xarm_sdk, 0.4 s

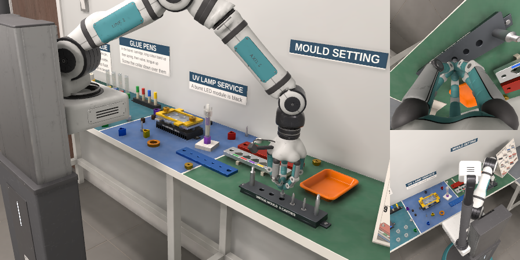R 405 -505 69, 0 0 -100, 100 0 0, 2, tips 0 -9 145, 8 -2 145, 5 7 145, -5 7 145, -9 -3 145. Base. Camera -470 -1050 633, 64 67 -37, 72 -69 1
arm.set_servo_cartesian([404.7, -505.2, 69.0, 179.8, -0.2, 90.3])
arm.set_gripper_position(9)
arm.move_thumb(0.0, -9.4, 145.2)
arm.move_index(8.0, -2.4, 145.2)
arm.move_middle(4.9, 6.8, 144.6)
arm.move_ring(-5.1, 7.2, 145.2)
arm.move_little(-9.2, -3.1, 144.9)
base.move(0.0, 0.0, 0.0)

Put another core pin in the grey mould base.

arm.set_servo_cartesian([403.7, -505.7, 60.8, 179.8, -0.1, 90.3])
arm.set_gripper_position(0)
arm.move_thumb(0.0, -2.1, 140.9)
arm.move_index(-4.9, 1.6, 136.4)
arm.move_middle(-1.4, -1.5, 138.4)
arm.move_ring(3.8, -3.8, 136.2)
arm.move_little(1.6, 0.8, 138.2)
